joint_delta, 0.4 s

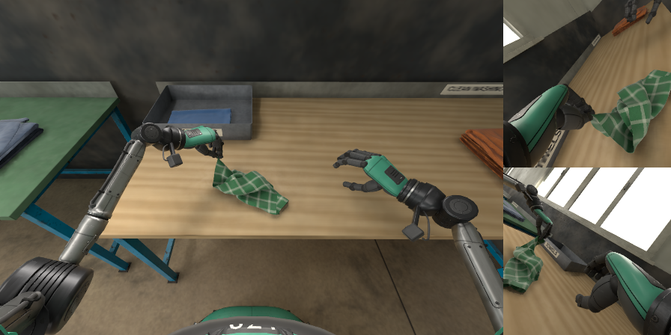R joints -15 28 17 114 100 -46 -67, 451 -252 157, 54 45 -71, 55 45 70, 46, tips 15 16 124, 21 77 125, 4 78 125, -12 78 122, -28 80 109. L joints 27 24 -17 91 65 -62 -42, 559 111 124, 20 -28 -94, -55 76 -34, 0, tips 15 -46 124, 22 -52 126, 6 -49 125, -13 -47 122, -27 -49 109. Torso joints 315. Base. Head 0 45. Camera 106 0 569, 67 0 -74, 0 -100 0

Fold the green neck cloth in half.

R500500500500500500500501t500500500i500500499m500500500r500500499l500499500 L495503507518503499512500t506465479i496523489m499509495r500500500l499499501 B500500500
